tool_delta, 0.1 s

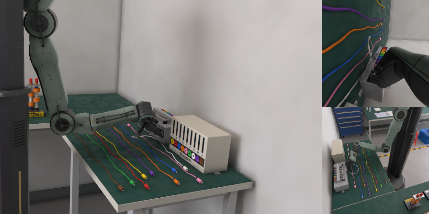R 34 610 1812, 65 63 43, -55 0 83, 0, tips 21 44 148, 22 69 150, 8 54 76, -14 52 67. Base. Camera 663, 2 26 97, 100 -8 0

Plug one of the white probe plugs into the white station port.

R494496507501499500500t503531486i507467484m500500500r500500500 B500500500
